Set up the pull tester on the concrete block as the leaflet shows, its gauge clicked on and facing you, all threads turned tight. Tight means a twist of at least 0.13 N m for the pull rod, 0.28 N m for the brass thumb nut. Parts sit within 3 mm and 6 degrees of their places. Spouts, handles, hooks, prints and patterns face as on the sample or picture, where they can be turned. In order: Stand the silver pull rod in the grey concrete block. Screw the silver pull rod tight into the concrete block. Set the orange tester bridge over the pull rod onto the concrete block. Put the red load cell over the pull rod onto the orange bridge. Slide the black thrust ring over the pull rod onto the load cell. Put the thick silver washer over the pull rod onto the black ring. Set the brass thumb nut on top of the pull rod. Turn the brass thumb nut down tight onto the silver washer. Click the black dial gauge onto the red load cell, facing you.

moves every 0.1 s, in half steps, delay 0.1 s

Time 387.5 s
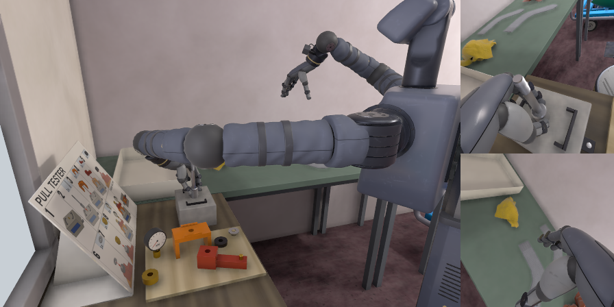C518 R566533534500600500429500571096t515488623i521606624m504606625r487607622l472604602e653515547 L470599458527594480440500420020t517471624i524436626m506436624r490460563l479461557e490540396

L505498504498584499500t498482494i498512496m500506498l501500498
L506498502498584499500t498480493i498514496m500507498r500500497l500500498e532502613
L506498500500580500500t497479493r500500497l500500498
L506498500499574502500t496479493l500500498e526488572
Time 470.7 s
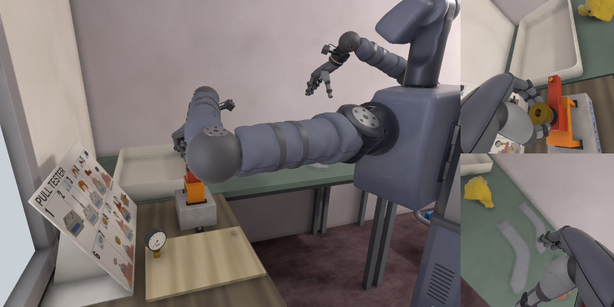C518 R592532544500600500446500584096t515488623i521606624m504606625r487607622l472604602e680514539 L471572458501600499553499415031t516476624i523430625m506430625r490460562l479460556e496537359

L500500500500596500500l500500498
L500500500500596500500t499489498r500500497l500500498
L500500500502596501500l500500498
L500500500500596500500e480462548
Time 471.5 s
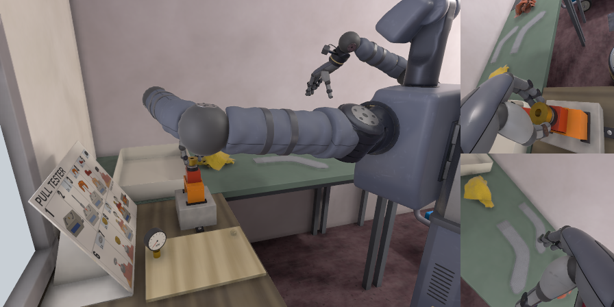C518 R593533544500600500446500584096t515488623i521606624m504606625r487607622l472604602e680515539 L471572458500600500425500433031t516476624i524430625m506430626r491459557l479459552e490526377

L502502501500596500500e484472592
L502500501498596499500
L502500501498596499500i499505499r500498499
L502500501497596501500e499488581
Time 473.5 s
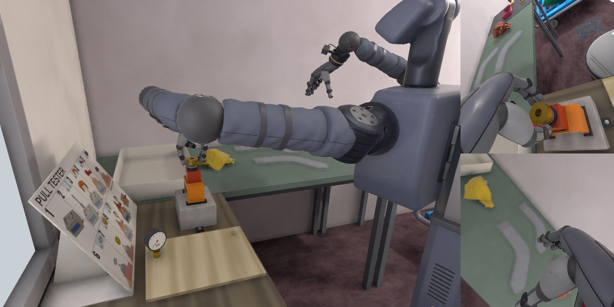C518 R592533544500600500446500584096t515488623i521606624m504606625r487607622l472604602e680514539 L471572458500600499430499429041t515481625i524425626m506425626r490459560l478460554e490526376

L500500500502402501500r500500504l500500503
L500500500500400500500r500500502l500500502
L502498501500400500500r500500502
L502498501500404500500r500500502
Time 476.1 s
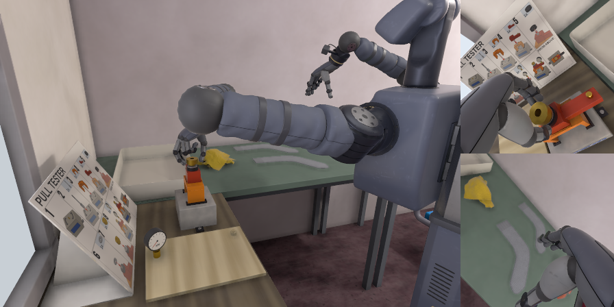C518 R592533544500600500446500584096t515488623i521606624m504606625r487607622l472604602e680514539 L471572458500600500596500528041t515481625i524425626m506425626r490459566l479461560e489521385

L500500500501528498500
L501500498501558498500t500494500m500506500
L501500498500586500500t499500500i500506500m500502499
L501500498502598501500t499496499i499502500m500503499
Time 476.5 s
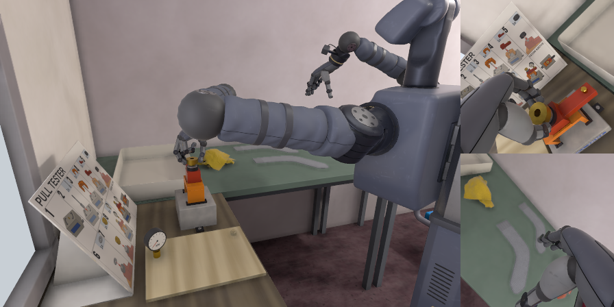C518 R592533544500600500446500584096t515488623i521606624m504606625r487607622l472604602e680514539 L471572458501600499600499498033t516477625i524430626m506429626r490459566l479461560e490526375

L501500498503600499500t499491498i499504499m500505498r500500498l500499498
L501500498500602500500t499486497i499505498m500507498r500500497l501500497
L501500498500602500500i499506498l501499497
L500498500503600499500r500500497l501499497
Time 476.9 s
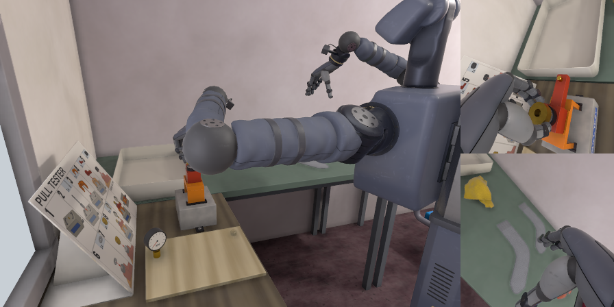C518 R592532544500600500446500584096t515488623i521606624m504606625r487607622l472604602e680514539 L471572458500600499572499431031t516476625i524431625m506430626r490459564l479461558e495536361

L498498499503598499500r500500497
L498498499503598499500l500500498
L500498500502598501500r500500497l500500498
L500498500502598501500e483472539
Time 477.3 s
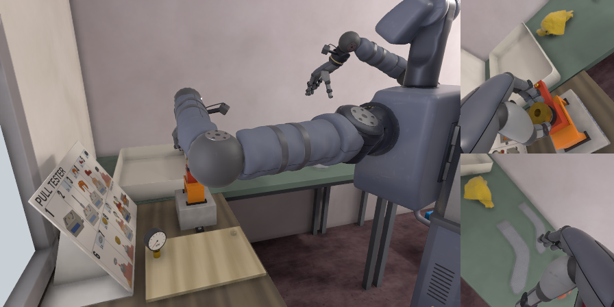C518 R593532544500600500446500584096t515488623i521606624m504606625r487607622l472604602e680514539 L471573458500600499509499400031t516476625i524431625m506430626r490459561l479460555e495536361

L498498499501600498500r500500497l500499498
L497498501501602498500e472456573
L499498502501602498500
L499498502501602498500r499499498l500499498
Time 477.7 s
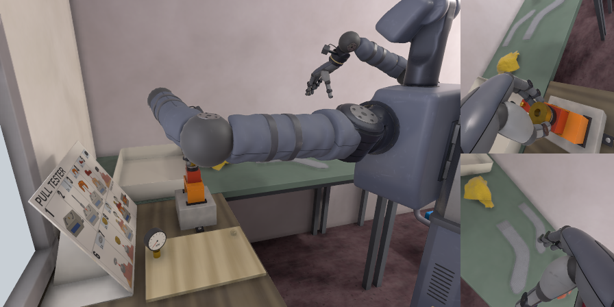C518 R593533544500600500446500584096t515488623i521606624m504606625r487607622l472604602e680514539 L471572458500600499440499420031t516476625i524431625m506430626r490459558l479459553e490528374

L499498502501602498500e480470597
L501498503500602500500
L501498503500602500500t498488497r500498499
L501498503498602499500e498482591
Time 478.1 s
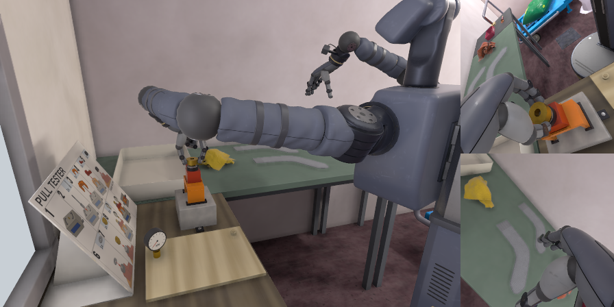C518 R592532544500600500446500584096t515488623i521606624m504606625r487607622l472604602e680514539 L471573458500600500402500481031t516476625i524431625m506430626r490459556l478458551e487523394

L501498503498600499500
L503498503498570499500
L503498503498530499500
hold
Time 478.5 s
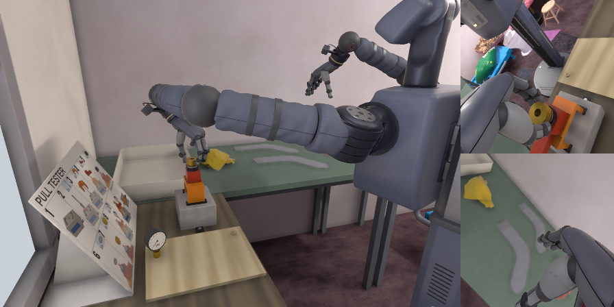C518 R592533544500600500446500584096t515488623i521606624m504606625r487607622l472604602e680514539 L471573458500600500408500538031t516476625i524431625m506430626r490457556l478458551e487522404

hold
L503498503500496500500t498490498i500505499m500506498
L503498503500490500500t499496499i500502499m500502499
L504498501500480500500t500501500i500499500m500499500
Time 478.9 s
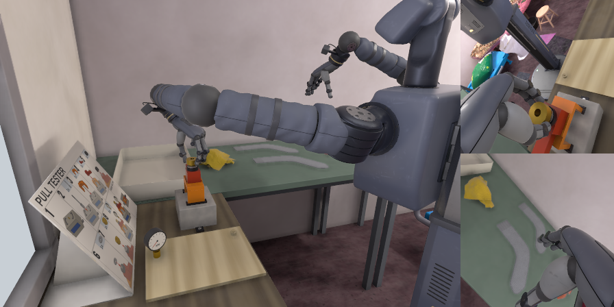C518 R592532544500600500446500584096t515488623i521606624m504606625r487607622l472604602e680514539 L471573458500600500407500537031t516476625i524431625m507430626r490457556l478458551e487522404

L502498501500464500500t500502500i499498500m500498500e499496480
L502498501500438500500t500503500i499496500m500497500
L500498500500416500500t500503500i500496500m500496500
L499500497500406500500
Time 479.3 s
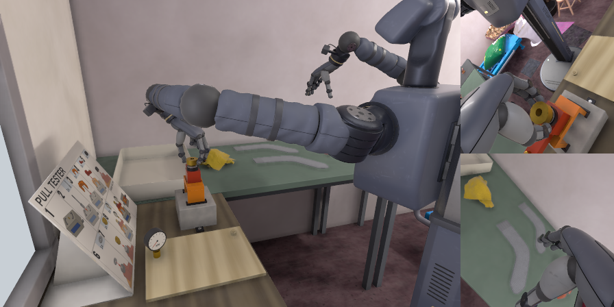C518 R593533544500600500446500584096t515488623i521606624m504606625r487607622l472604602e680514539 L471572459500600500400500503037t516480625i523428625m507427626r490457556l478458551e487523396

L499500497500404500500i500499500e507516413
L501498498500404500500r500501502l500501501
L502498501500404500500r500502506l501502505
L502498501502404501500r500501504l500501504
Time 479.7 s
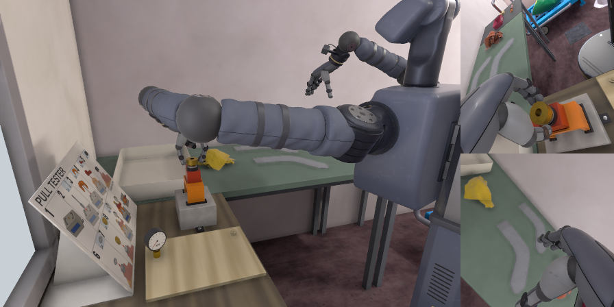C518 R592532544500600500446500584096t515488623i521606624m504606625r487607622l472604602e680514539 L471572458500600499422499438041t516481625i524426625m507425626r490458557l478459551e489527377

L501500498502404501500r500501503l500501503
L501500498500404500500t499500499r500502504l501502503
L500500500500404500500l501502503
L502498501500404500500t499500500
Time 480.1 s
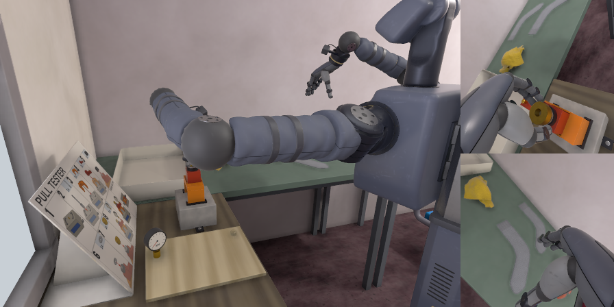C518 R592532544500600500446500584096t515488623i521606624m504606625r487607622l472604602e680514539 L471573458500600499481499402041t515481624i524426625m507425626r490460562l479461556e495534362

L502498501500404500500m500501499r500500502
L500500500500404500500l500499501
L500500500500404500500
L499500502500402500500r500499501l500499501
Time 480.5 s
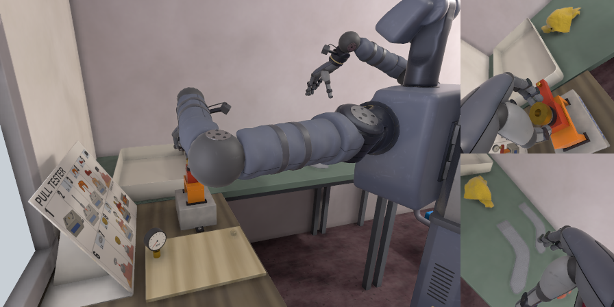C518 R593532544500600500446500584096t515488623i521606624m504606625r487607622l472604602e680514539 L471572458501600499549499413040t515481624i524426625m507426625r490461565l479462558e496536359

L499500502500402500500l500500501
L499500502499402502500e477456555
L499500502499402502500
L496496499499402502500
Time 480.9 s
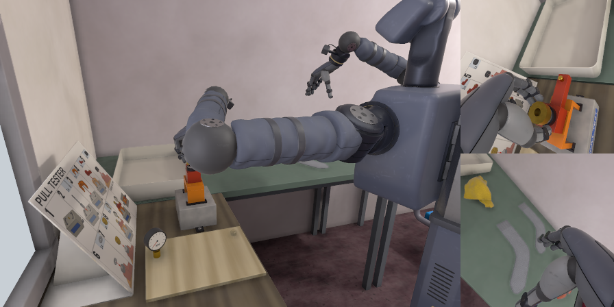C518 R592533544500600500446500584096t515488623i521606624m504606625r487607622l472604602e680514539 L471573458500600500594500466040t515481625i524426625m507426625r490460566l478461559e492528370

L498500499498410499500e482448583
L500500500498442499500
hold
L499502497498496499500
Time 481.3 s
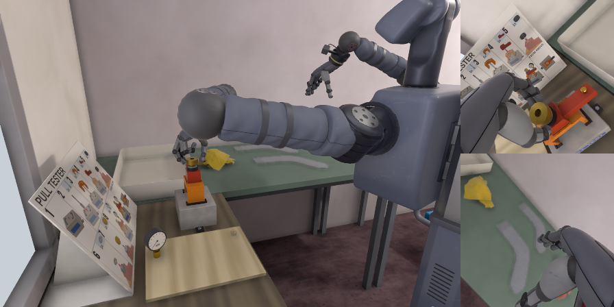C518 R592533544500600500446500584096t515488623i521606624m504606625r487607622l472604602e680514539 L471572459500600500599500517040t515481625i524426625m507426625r490460566l478461559e489522382

L499500497
L500500500500502500500t500495500i500503500m500504500
L500500500500512500500i500504500
L500498500500528500500t500495500i500504500m500504500
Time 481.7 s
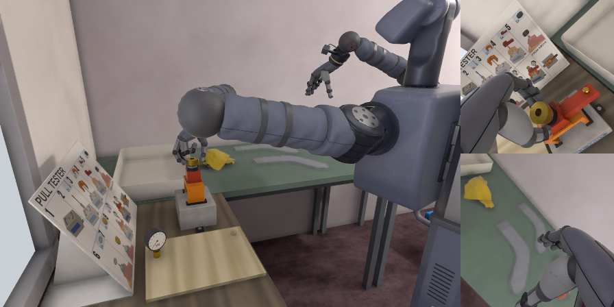C518 R592533544500600500446500584096t515488623i521606624m504606625r487607622l472604602e680514539 L471572458500600500599500516037t515479625i524427625m507428625r490460566l478461559e489522381

L501498498500556500500t500499500i500504500m500504500
L501500498500582500500i500499500m499500500
L501500498501596498500t500495499i500502500m500502500
L500500500501598498500t501490498i500503499m500503499r500500497l501499498
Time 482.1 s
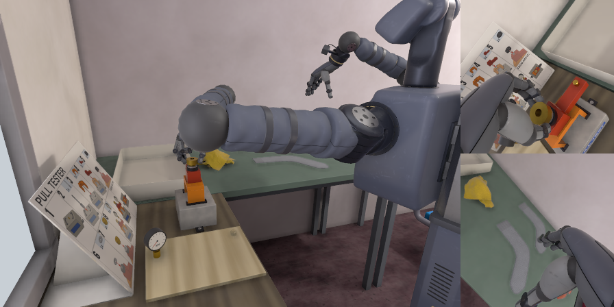C518 R592532544500600500446500584096t515488623i521606624m504606625r487607622l472604602e680514539 L471572458500600500595499470034t515478625i524429625m506429625r490460566l478461559e492530367

L500500500500598500500t501488497i499506499m500506498
L500500500502598501500m500505498r500500497l501499497
L500500500502596501500t500489498i499506499m500506499r500500497l501500497
L500500500502594501500m500505499r500500497
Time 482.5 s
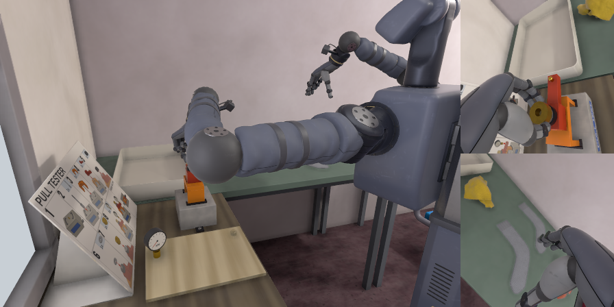C518 R592532544500600500446500584096t515488623i521606624m504606625r487607622l472604602e680514539 L471573458501600499552499415031t516476624i523429625m506430625r490460563l479460557e497537359

L500500500500594500500r500500497l500500498
L502500501500596500500m500505498r500500497l500500498
L502500501500596500500e479470543
L502500501500598500500r500499497l500499498
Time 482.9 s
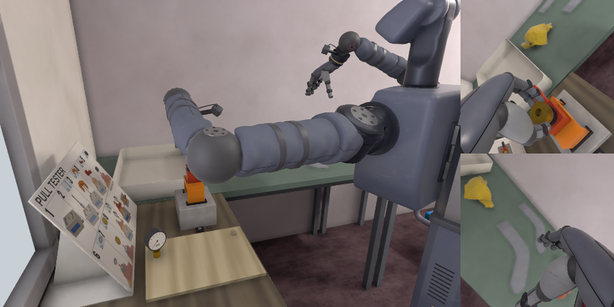C518 R592532544500600500446500584096t515488623i521606624m504606625r487607622l472604602e680514539 L471573458500600499486499401031t516476624i523430625m506431625r490460559l479460554e494533364

L502500501500600500500e476458568
L502500501503600499500
L500500500500598500500t499488498r499499499l500499499
L502500501500598500500e482472594
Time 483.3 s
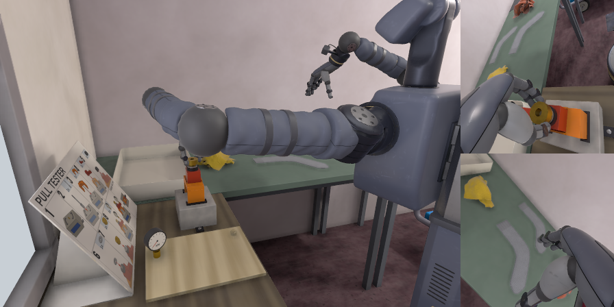C518 R592533544500600500446500584096t515488623i521606624m504606625r487607622l472604602e680514539 L471573458500600500424500435031t516476624i523430625m506431625r491459557l479459552e489526380

L502500501500598500500
L502500501500598500500r500499499l500499499e494478590
L502500501500600500500
L502500501500596500500
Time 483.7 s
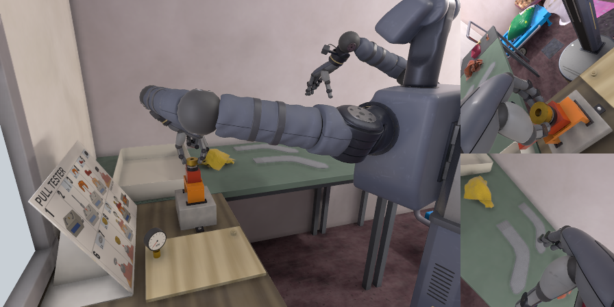C518 R592533544500600500446500584096t515488623i521606624m504606625r487607622l472604602e680514539 L471573458500600500400500501031t515476625i523430625m506431625r490458556l478458551e487522399

L502500501498566499500
L501500498498528499500
hold
hold
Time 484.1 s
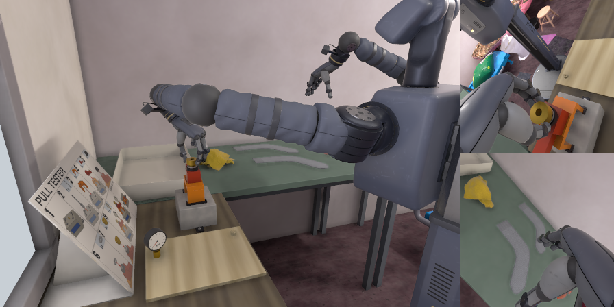C518 R592533544500600500446500584096t515488623i521606624m504606625r487607622l472604602e680514539 L471573458501600500408501539031t515476625i523430625m506431625r490458556l478458551e487522405

L503500499501496503500t499490498i500505499m500504499r500499500
L502500501501490503500t500496499i500502499m500502499
L500500500499478502500t500501500i500499500m500499500r500501500e501496487
L501500498500464500500t500502500i500498500m500498500r500501500
